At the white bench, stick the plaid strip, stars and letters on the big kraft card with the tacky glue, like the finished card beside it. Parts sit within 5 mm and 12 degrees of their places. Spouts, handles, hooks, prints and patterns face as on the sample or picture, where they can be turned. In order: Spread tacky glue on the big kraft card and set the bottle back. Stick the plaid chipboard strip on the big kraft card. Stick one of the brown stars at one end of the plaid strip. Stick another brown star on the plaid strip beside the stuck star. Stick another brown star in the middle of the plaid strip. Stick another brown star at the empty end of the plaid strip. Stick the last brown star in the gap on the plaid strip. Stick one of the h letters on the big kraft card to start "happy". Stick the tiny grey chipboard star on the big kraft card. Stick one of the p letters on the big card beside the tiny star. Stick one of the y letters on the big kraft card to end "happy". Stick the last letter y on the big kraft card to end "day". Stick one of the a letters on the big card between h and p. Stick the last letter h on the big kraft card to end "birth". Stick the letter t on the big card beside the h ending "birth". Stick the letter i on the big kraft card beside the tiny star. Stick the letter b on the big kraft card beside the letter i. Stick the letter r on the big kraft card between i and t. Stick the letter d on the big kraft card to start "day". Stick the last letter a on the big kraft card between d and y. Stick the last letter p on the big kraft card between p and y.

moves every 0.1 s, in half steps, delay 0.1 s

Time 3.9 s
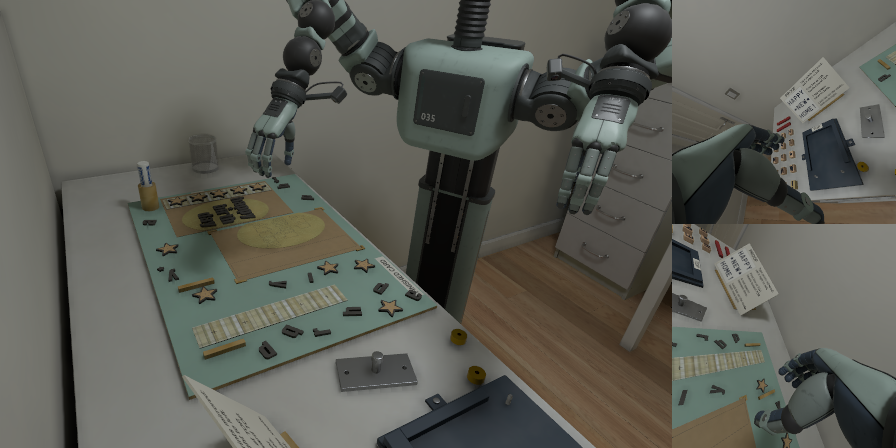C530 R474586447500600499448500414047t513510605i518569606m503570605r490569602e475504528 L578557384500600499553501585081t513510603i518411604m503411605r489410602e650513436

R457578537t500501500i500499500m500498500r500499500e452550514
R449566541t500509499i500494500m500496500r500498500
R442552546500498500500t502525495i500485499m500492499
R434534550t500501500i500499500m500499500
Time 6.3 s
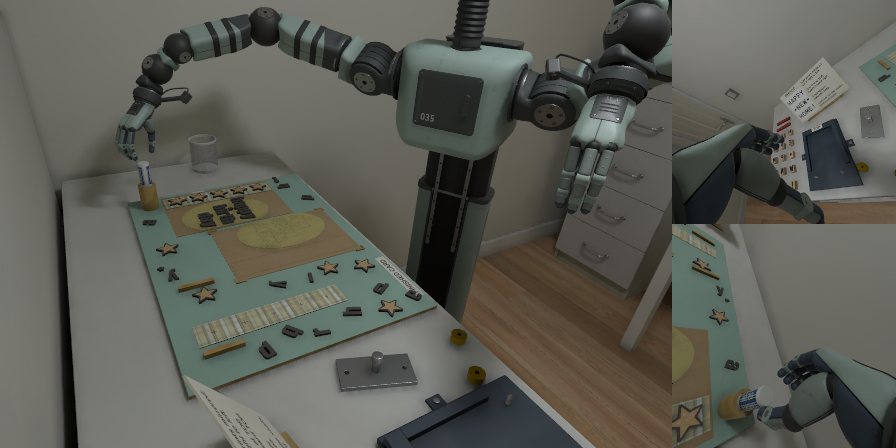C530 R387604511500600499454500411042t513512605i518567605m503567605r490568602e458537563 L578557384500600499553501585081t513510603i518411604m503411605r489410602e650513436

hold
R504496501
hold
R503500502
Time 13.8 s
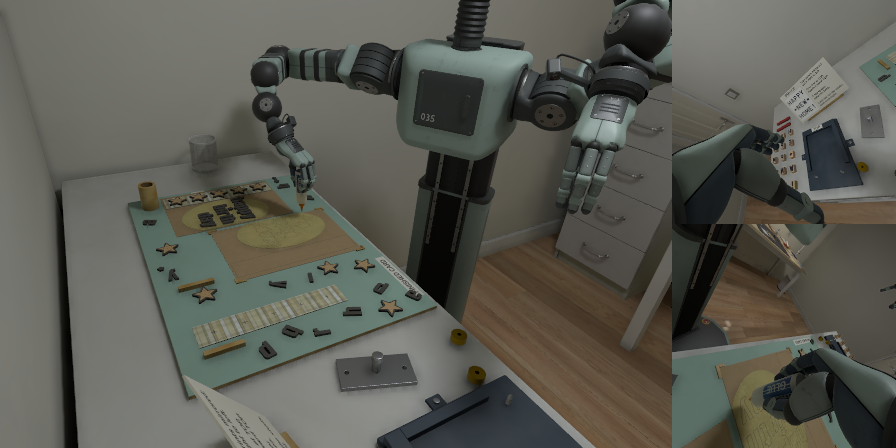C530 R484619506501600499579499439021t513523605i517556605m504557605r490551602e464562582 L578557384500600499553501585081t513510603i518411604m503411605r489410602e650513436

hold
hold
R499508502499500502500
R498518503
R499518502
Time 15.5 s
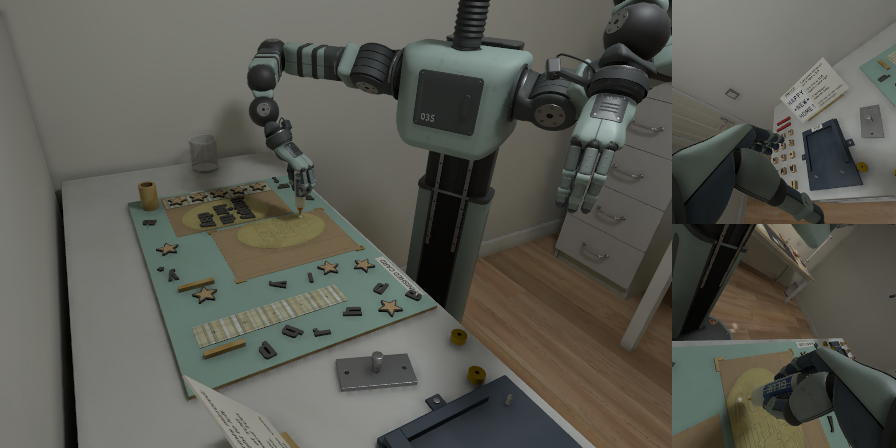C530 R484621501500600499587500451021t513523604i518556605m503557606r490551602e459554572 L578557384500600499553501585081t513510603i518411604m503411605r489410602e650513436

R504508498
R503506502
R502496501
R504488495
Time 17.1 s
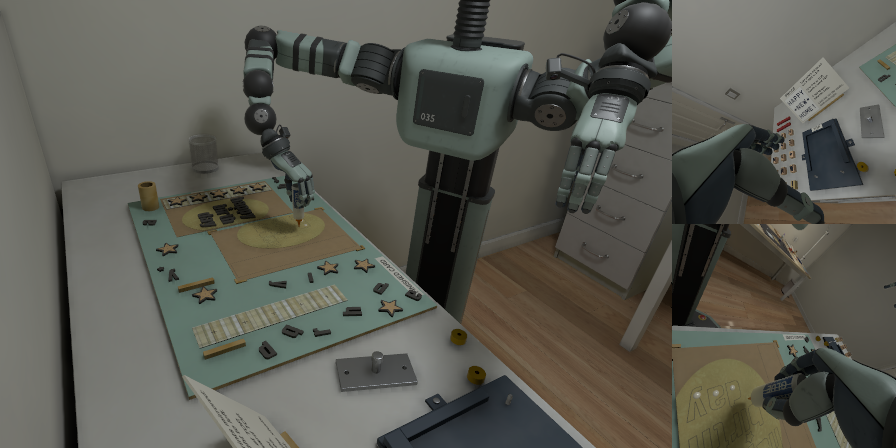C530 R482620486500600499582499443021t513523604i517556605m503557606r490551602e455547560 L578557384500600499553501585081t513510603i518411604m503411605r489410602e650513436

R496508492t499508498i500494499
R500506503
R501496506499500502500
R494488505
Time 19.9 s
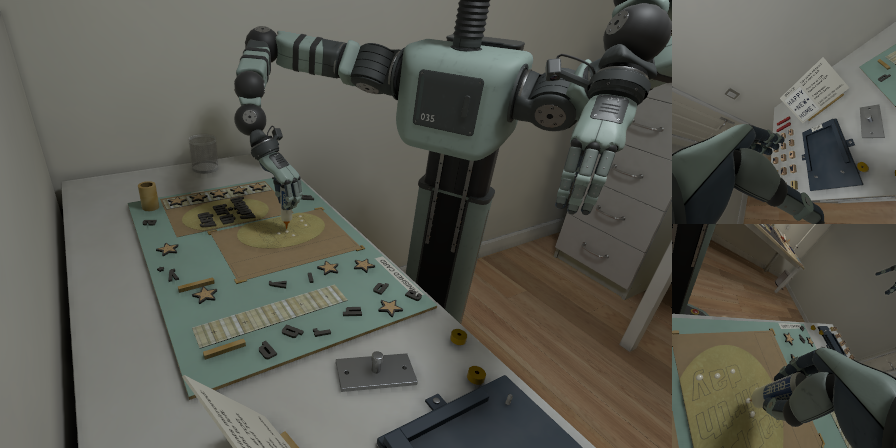C530 R476620488500600499579500439021t513523604i518556605m503556605r490551602e456548564 L578557384500600499553501585081t513510603i518411604m503411605r489410602e650513436

R493502515
R497510508
R500510503
R502504501
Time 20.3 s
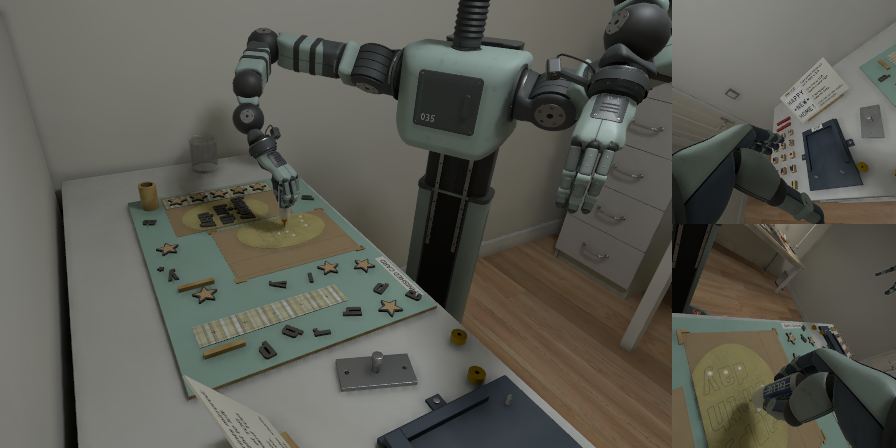C530 R475622489500600499579500439021t513523604i518556605m503556605r490551602e456549565 L578557384500600499553501585081t513510603i518411604m503411605r489410602e650513436

R500496503
R500488507
R491486518
R485492526
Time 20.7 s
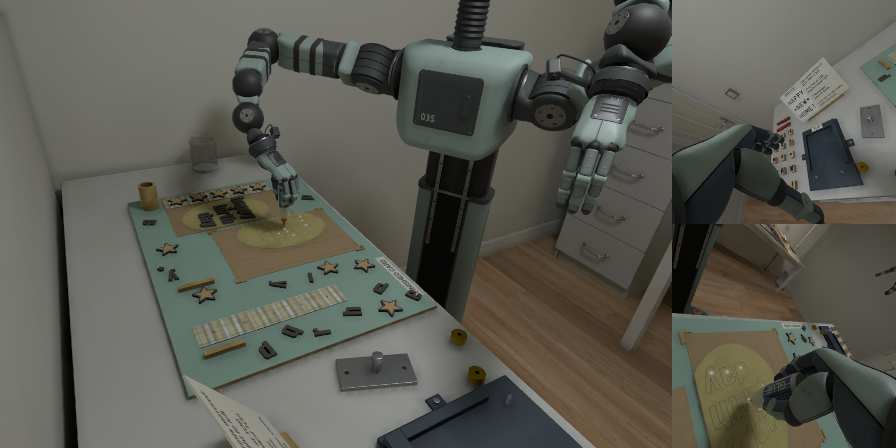C530 R474621491500600499579500439021t513523604i518556605m503556605r490551602e457550567 L578557384500600499553501585081t513510603i518411604m503411605r489410602e650513436

R487502523t501509498m501497499
R493508512
R498510503
R502506501
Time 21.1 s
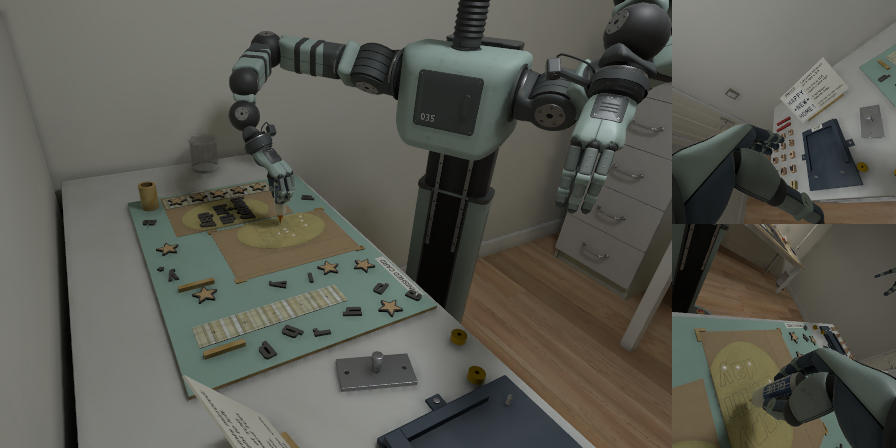C530 R472622494500600499579500439021t513523604i518556605m504556605r490551602e458552569 L578557384500600499553501585081t513510603i518411604m503411605r489410602e650513436

R502496501
R498488506
R493486515
R489490522
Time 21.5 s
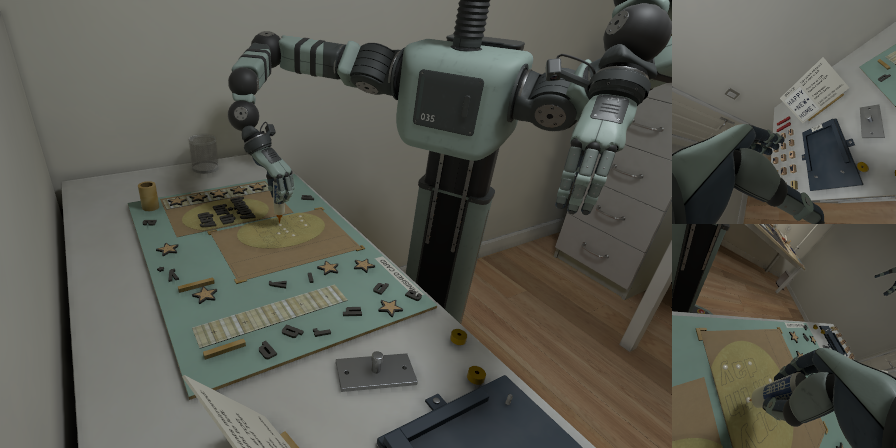C530 R471621495500600499579500439021t513523604i518556605m504556605r490551602e458552571 L578557384500600499553501585081t513510603i518411604m503411605r489410602e650513436

R489500517
R494510511
R499510504
R502504501
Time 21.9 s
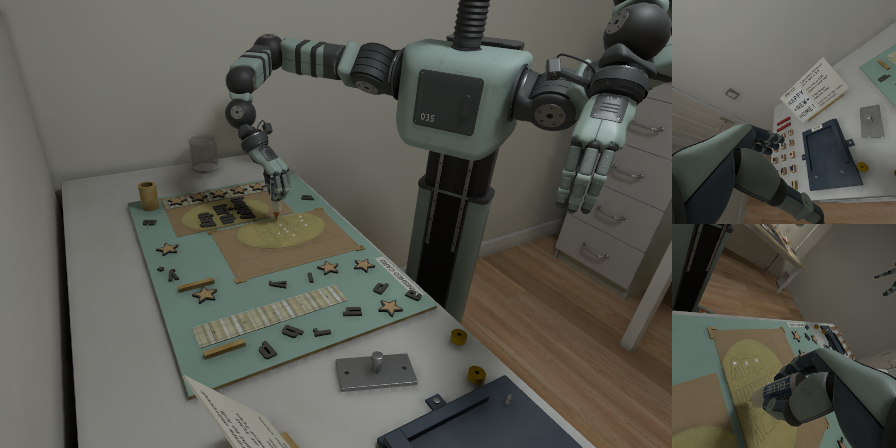C530 R469622498500600499579500439021t513523604i518556605m504556605r490551602e459554572 L578557384500600499553501585081t513510603i518411604m503411605r489410602e650513436

R498496499
R491488496
R468486486
R451492478
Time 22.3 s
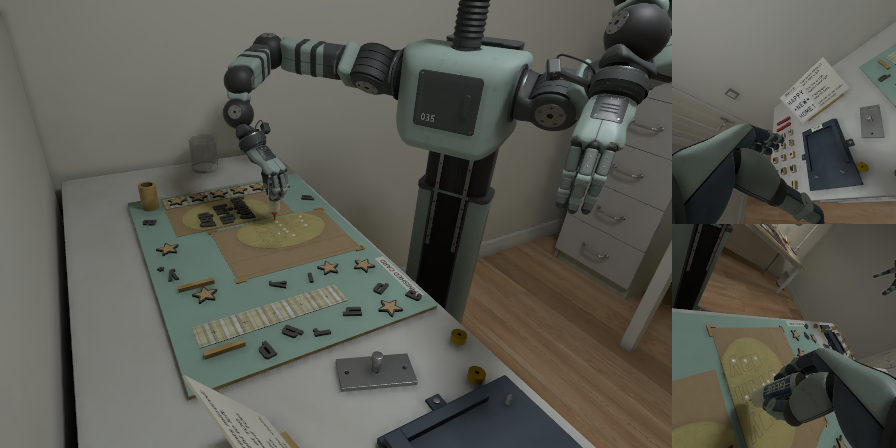C530 R466621496500600499579500439021t513523604i518556605m504556605r490551602e458552570 L578557384500600499553501585081t513510603i518411604m503411605r489410602e650513436

R459502481
R477510490
R494510498
R503504502
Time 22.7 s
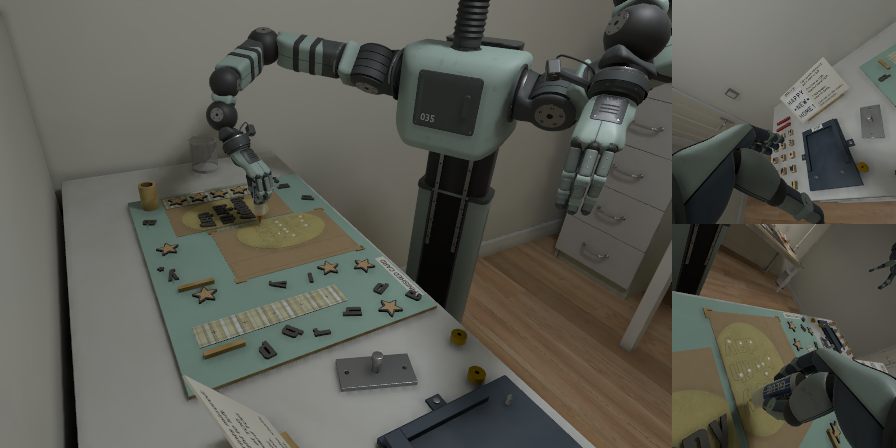C530 R459622493500600499579500439021t513523604i518556605m504556605r490551602e456549565 L578557384500600499553501585081t513510603i518411604m503411605r489410602e650513436

R506494502
R505486494
R507486478
R512492464t502509498m500498500
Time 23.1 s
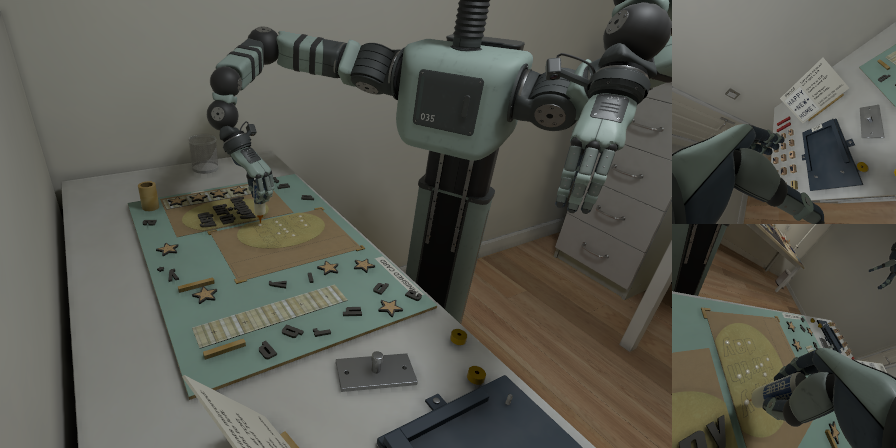C530 R460621492500600499579500439021t513523604i518556605m504556605r490551602e456548565 L578557384500600499553501585081t513510603i518411604m503411605r489410602e650513436

R510502470
R507510485
R504510498
hold
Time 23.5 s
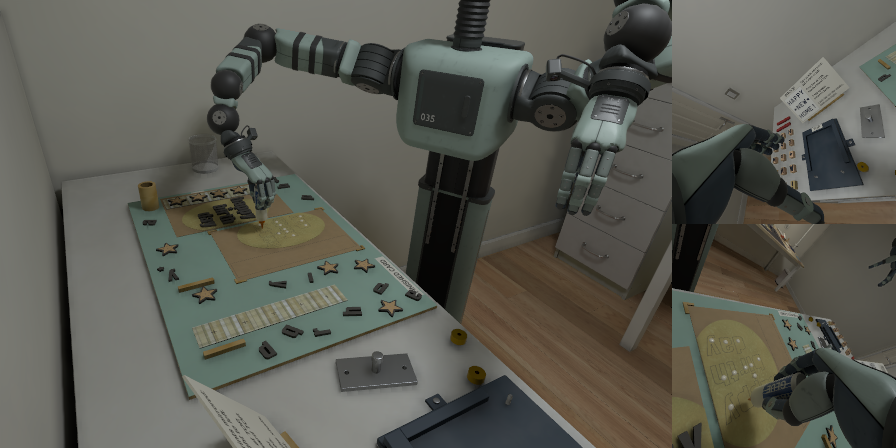C530 R462622487500600499579500439021t514523604i518556605m503557606r490551602e455546559 L578557384500600499553501585081t513510603i518411604m503411605r489410602e650513436

R502494501
R504488495
R512488481
R519492472t500508498m500497499
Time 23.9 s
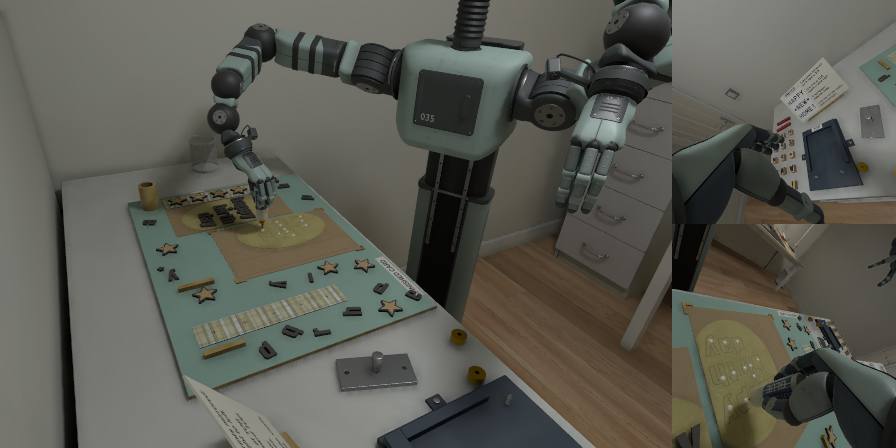C530 R463621485500600499579500439021t514523604i518556605m503557606r490551602e455546558 L578557384500600499553501585081t513510603i518411604m503411605r489410602e650513436

R515500477
R510508487
R504508498
R502504501
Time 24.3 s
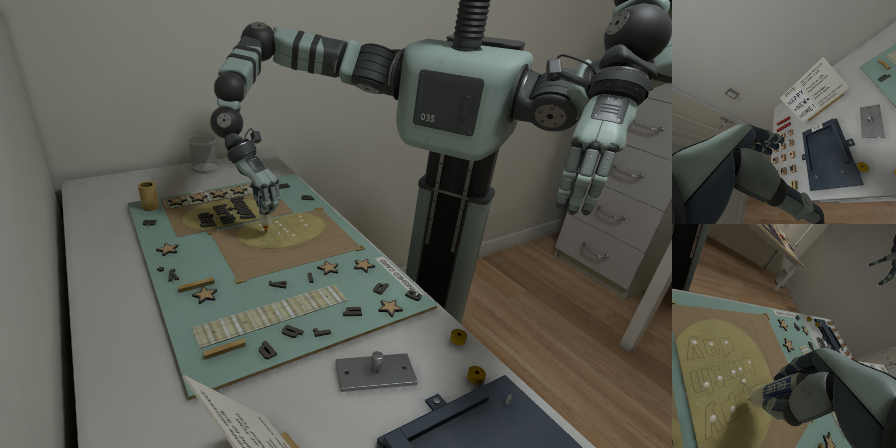C530 R465622481500600499579500439021t513523604i518556605m503557606r490551602e455545555 L578557384500600499553501585081t513510603i518411604m503411605r489410602e650513436

R502496501
R502488497
R509488484
R515492474
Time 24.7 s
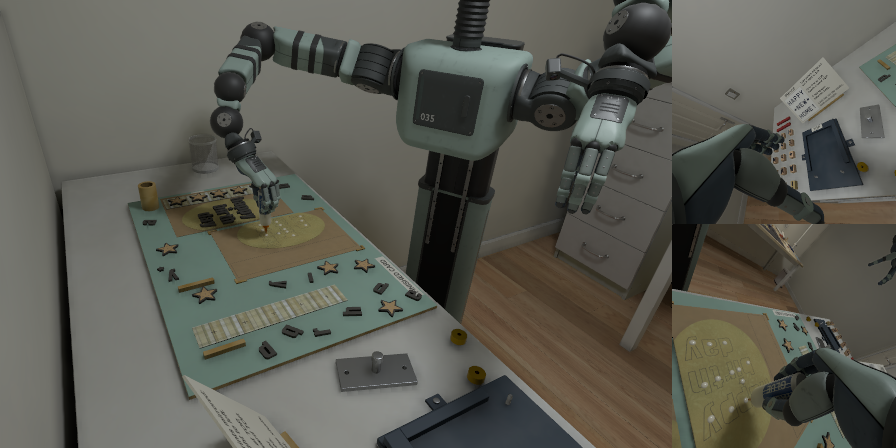C530 R465621480500600499579500439021t513523604i518556605m503557605r490551602e455545555 L578557384500600499553501585081t513510603i518411604m503411605r489410602e650513436

R513502480
R507508490
R504508498
R502504501
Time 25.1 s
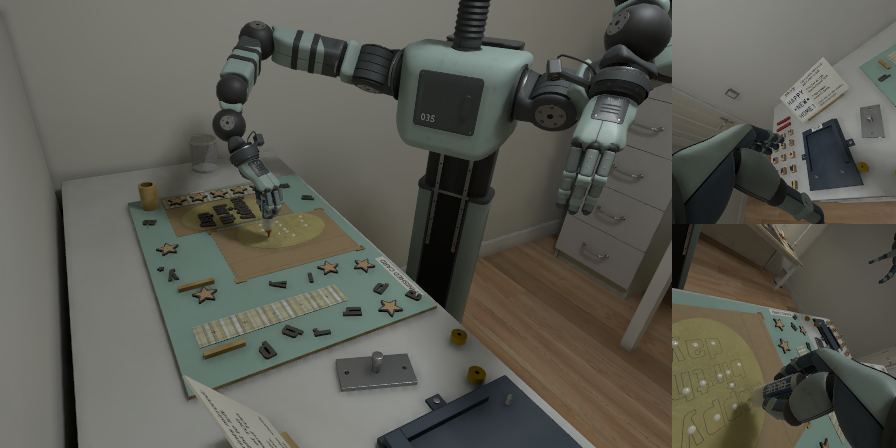C530 R467622476500600499579500439021t513523604i518556605m503557605r490551602e454544551 L578557384500600499553501585081t513510603i518411604m503411605r489410602e650513436

R502496501
R504488495
R510488477
R515490464
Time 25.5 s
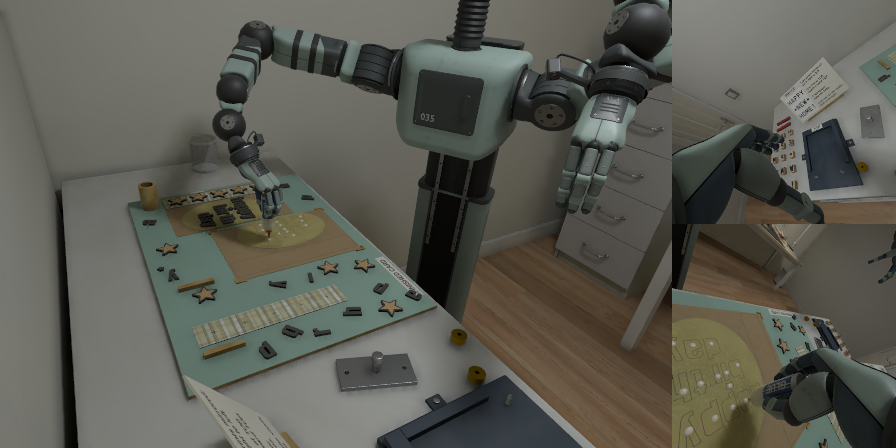C530 R468621474500600499579500439021t513523604i518556605m503557605r490551602e454543548 L578557384500600499553501585081t513510603i518411604m503411605r489410602e650513436

R513494470
R507496485
R502498497
hold
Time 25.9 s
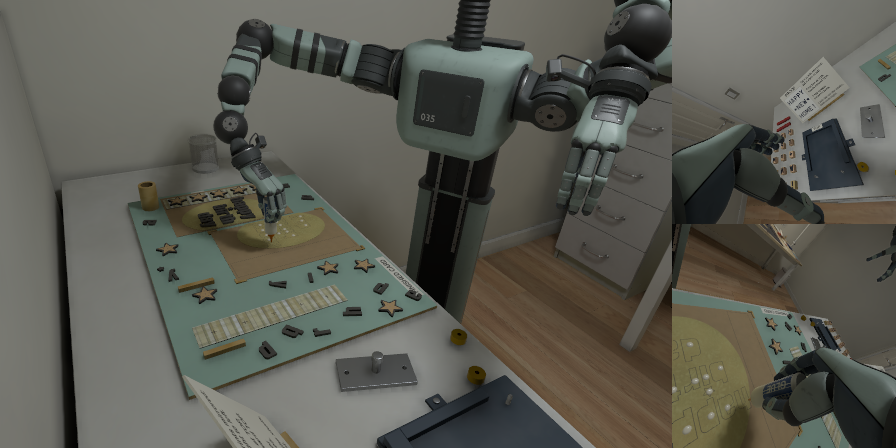C530 R469620470500600499579500439021t513523604i518556605m503557605r490551602e454542545 L578557384500600499553501585081t513510603i518411604m503411605r489410602e650513436

hold
Rt499508498
hold
R502504504
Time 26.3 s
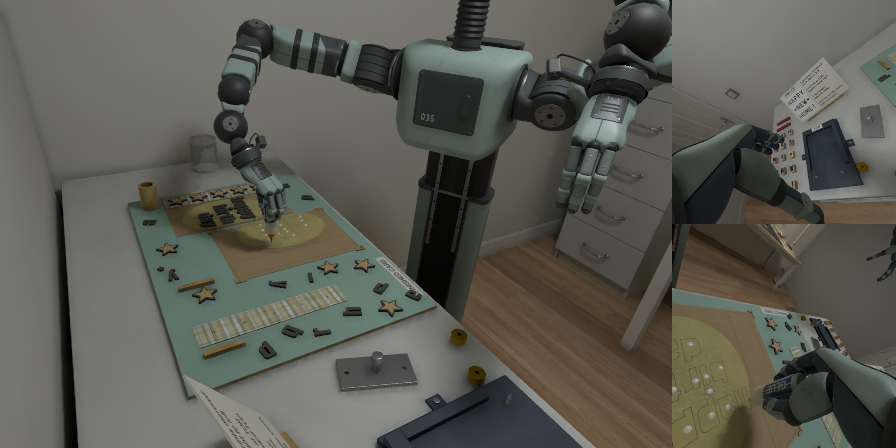C530 R469620470500600499579500439021t513523604i518556605m503557606r490551602e454542544 L578557384500600499553501585081t513510603i518411604m503411605r489410602e650513436

R504510505
R505510506
R504504505
R500494500
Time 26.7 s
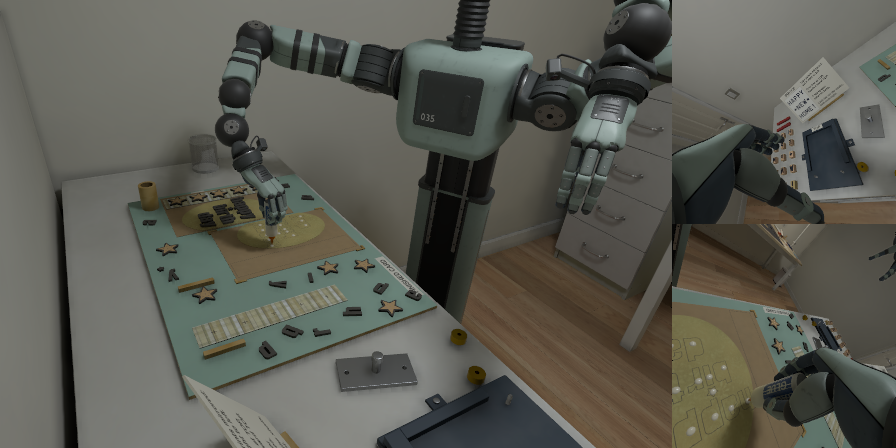C530 R470622470500600499579500439021t512523604i518556605m503557606r490551602e454543545 L578557384500600499553501585081t513510603i518411604m503411605r489410602e650513436

R497486490
R487482465
R478486440
R475496428
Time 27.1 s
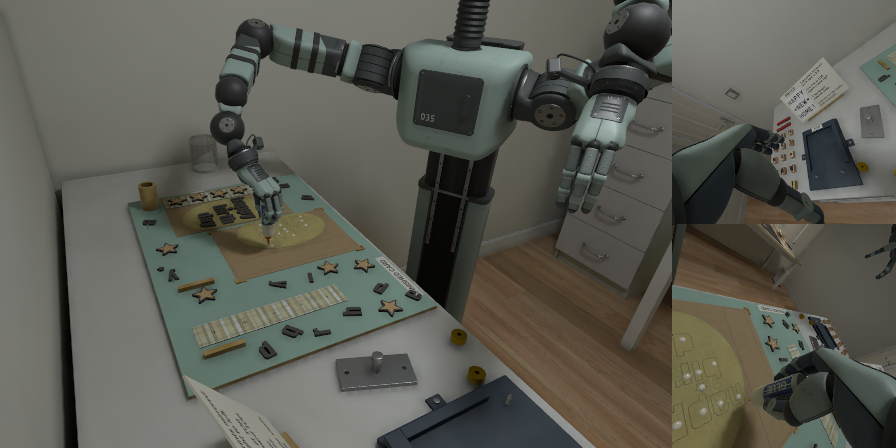C530 R467619465500600499579500439021t512523604i518556605m503557606r490551602e454541541 L578557384500600499553501585081t513510603i518411604m503411605r489410602e650513436

R475506431e508512423
R481512453t501509498i499494498
R490514477t502510498i499493498
R498510493t501509498
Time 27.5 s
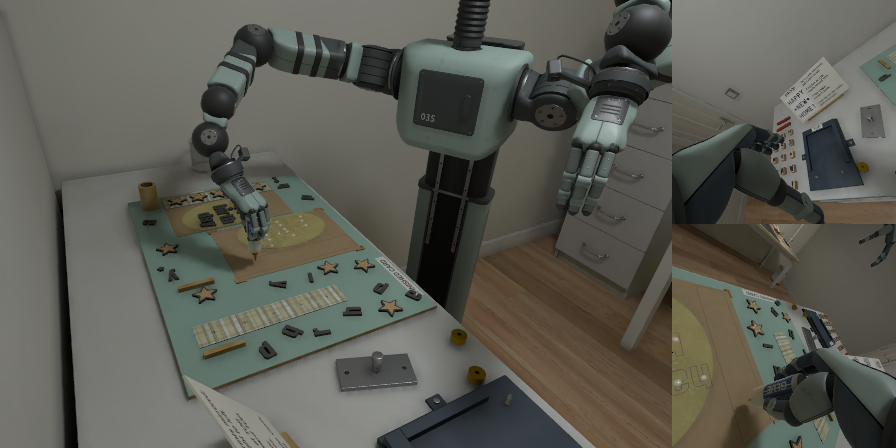C530 R462622452500600499579500439021t512523604i517556605m503557606r490551602e456543525 L578557383500600499553501585081t513510603i518411604m503411605r489410602e650513436

R503504502i500494498
R507494508
R514486511
R542482524
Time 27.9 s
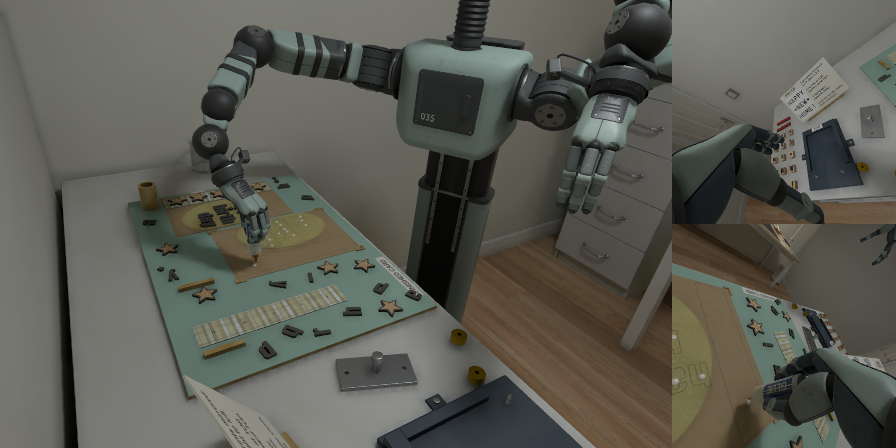C530 R463621453500600499579500439021t513523604i518556605m503557605r490551602e456543527 L578557384500600499553501585081t513510603i518411604m503411605r489410602e650513436

R573484540
R585492547
R583502546
R560510533t501511497i499493498m500496499
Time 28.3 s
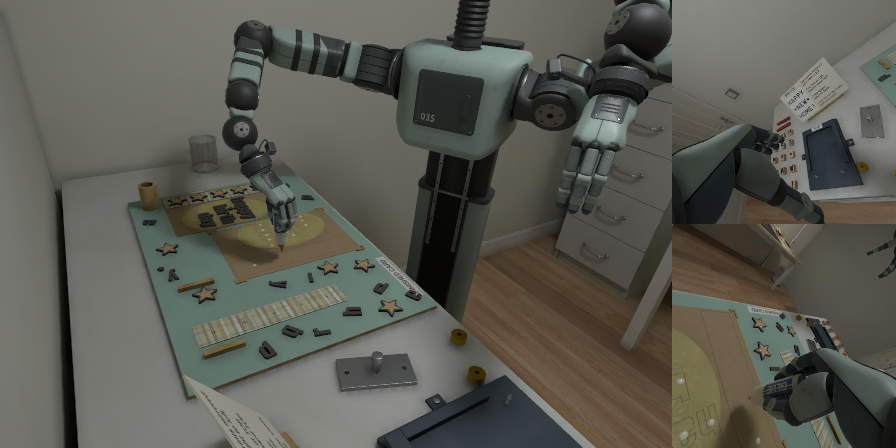C530 R480620461499600499579500439021t513523604i518556605m503557606r490551602e454542537 L578557384500600499553501585081t513510603i518411604m503411605r489410602e650513436

R534514518t501510498
R514512508t501508498i500494499m501497499
R503508502
R502496504
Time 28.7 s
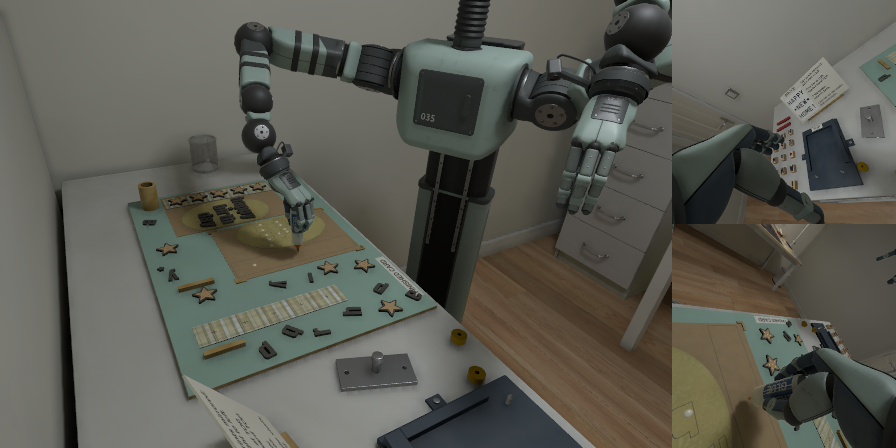C530 R484623464500600499579500439021t513523604i518556605m504556606r490551602e454543538 L578557384500600499553501585081t513510603i518411604m503411605r489410602e650513436

R513484510500496500500
R543482526500490500500
R573484540500484500500e500500510
R583494546500482500500
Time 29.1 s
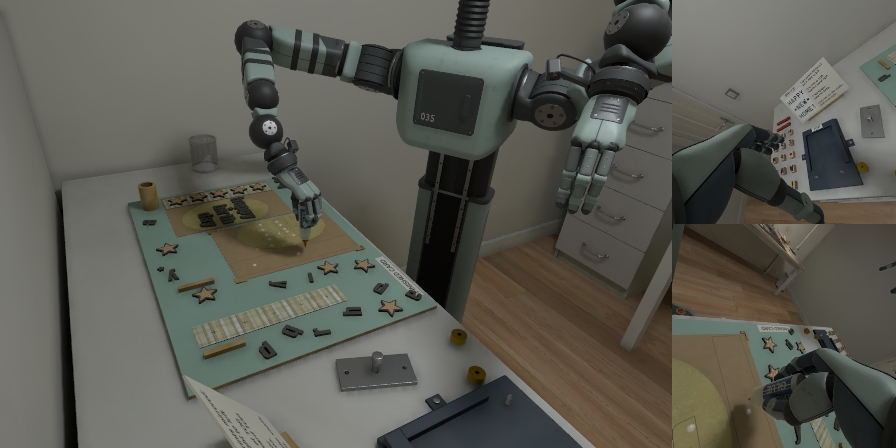C530 R491620467500600499582500443021t513522604i518556605m504556606r490551602e454542539 L578557384500600499553501585081t513510603i518411604m503411605r489410602e650513436

R582502545500482500500
R559510532501486498500
R534514518501492498500
R514512508
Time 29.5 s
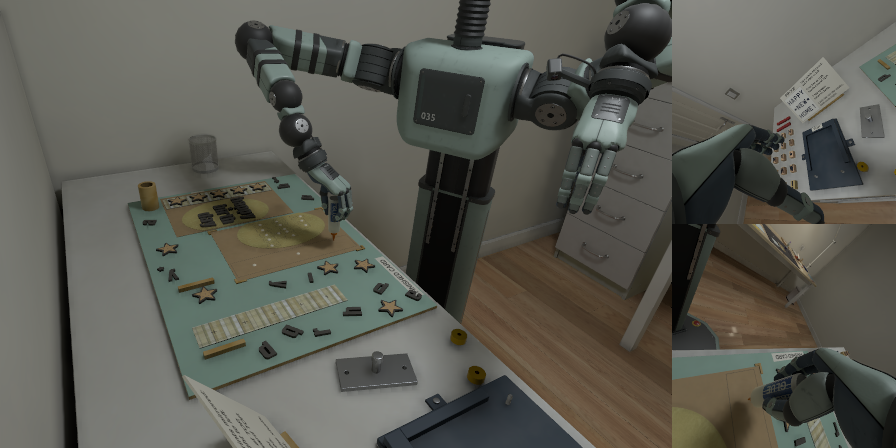C530 R505621475500600499588500453021t513522604i518556605m504556606r490551602e454542539 L578557384500600499553501585081t513510603i518411604m503411605r489410602e650513436

hold
R497488500
R498470493498502499500
R497472470498510499500
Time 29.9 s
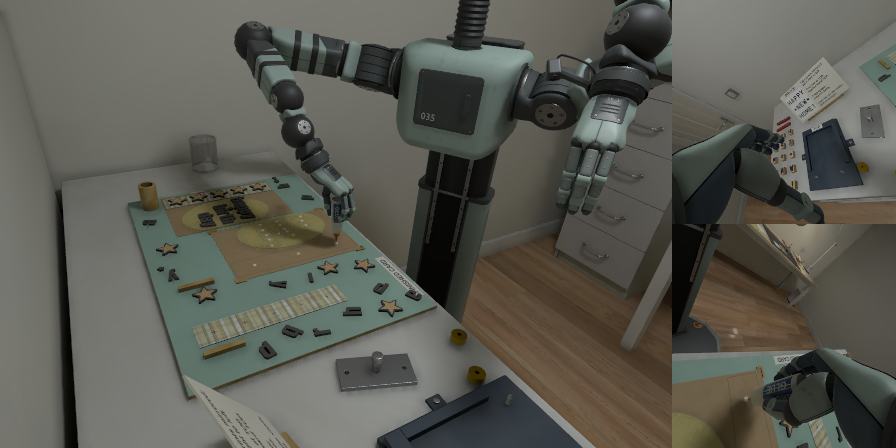C530 R506621475500600499588500453021t513522604i518556605m504556606r490551602e454543539 L578557384500600499553501585081t513510603i518411604m503411605r489410602e650513436

R496482442500518500500
R495492418502526501500
R493496404500530500500e511500433
R490498397499534502500e514504432
